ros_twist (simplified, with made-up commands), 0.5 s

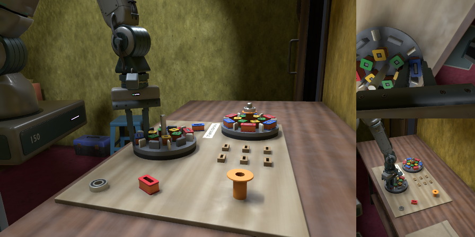R 416 -24 851, -1 0 -100, -95 -30 1, 24. Camera 579 -613 1042, -10 96 -25, 99 9 -5

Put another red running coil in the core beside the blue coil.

twist: {linear: {x: 0.006, y: -0.019, z: 0.057}, angular: {x: 0.00, y: 0.00, z: 0.07}}
gripper: {position: 0.024}
